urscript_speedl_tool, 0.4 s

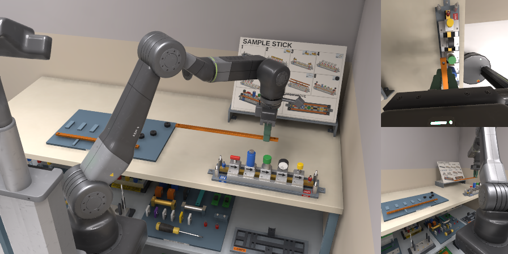R 246 763 1128, 0 100 0, -27 0 -96, 13. Base. Camera 933, -1 54 84, 100 1 0

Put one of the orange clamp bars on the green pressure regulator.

speedl(in_tool([0.274, -0.005, 0.015, 0.00, 0.00, 0.00]), a=5)
rq_move(254)
set_base([0.000, 0.000, 0.000])
